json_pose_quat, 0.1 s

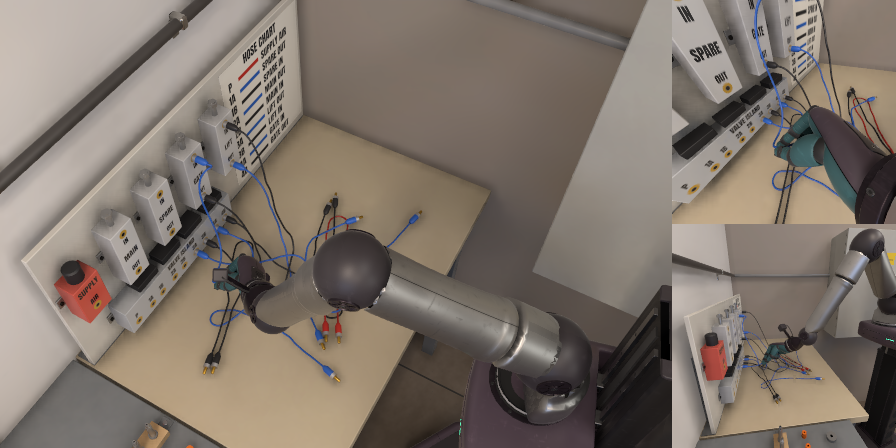R 662 -122 112, 69 3 -73, 5 -100 0, 0, tips 15 41 125, 16 52 126, 7 45 63, -10 43 56, -22 42 51. Base. Camera 245 507 1280, 16 -57 -80, -96 -27 0
{"arm": {"position": [0.662, -0.122, 0.112], "rotation": [0.007, -0.929, -0.022, -0.370], "gripper": 0.000, "thumb": [0.015, 0.041, 0.125], "index": [0.016, 0.052, 0.126], "middle": [0.007, 0.045, 0.063], "ring": [-0.010, 0.043, 0.056], "little": [-0.022, 0.042, 0.051]}, "base": [0.000, 0.000, 0.000]}

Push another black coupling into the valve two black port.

{"arm": {"position": [0.626, -0.134, 0.117], "rotation": [0.022, -0.925, -0.054, -0.377], "thumb": [0.016, 0.055, 0.120], "index": [0.018, 0.039, 0.121], "ring": [-0.011, 0.043, 0.056], "little": [-0.021, 0.041, 0.051]}}
